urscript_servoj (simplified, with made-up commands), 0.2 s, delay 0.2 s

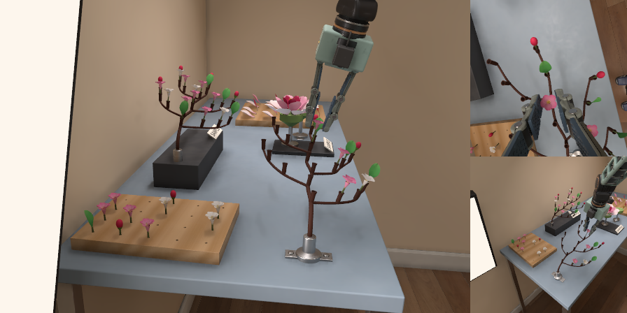R joints 28 20 -15 109 12 36 40, 432 -334 188, 23 -15 -96, -97 -1 -23, 25. Torso joints 403. Base. Camera 472 582 401, 14 -94 -31, -99 -15 1
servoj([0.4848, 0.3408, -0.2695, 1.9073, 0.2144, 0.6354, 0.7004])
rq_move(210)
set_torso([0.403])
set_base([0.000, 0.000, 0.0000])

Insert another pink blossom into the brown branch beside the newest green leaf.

servoj([0.4817, 0.3735, -0.2581, 1.9267, 0.2308, 0.5827, 0.6970])
rq_move(213)
set_base([0.000, 0.000, -0.0001])
